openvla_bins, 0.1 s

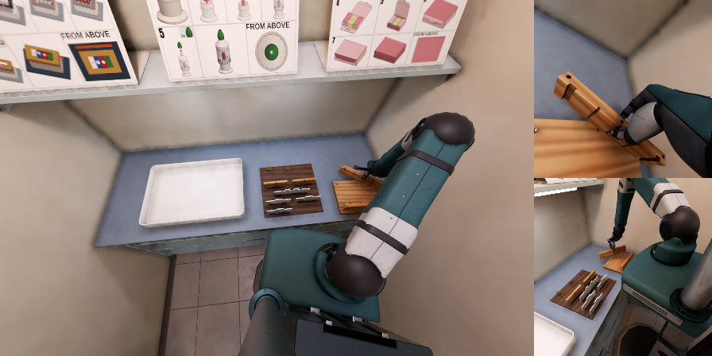R 512 -12 971, 1 55 83, 52 -71 46, 6, tips 15 32 124, 15 61 126, 7 45 64. Base. Camera 964, 0 -48 -88

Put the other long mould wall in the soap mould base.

128 129 129 128 129 120 0 128 128 128 128 128 128 128 128 128 128 128 128
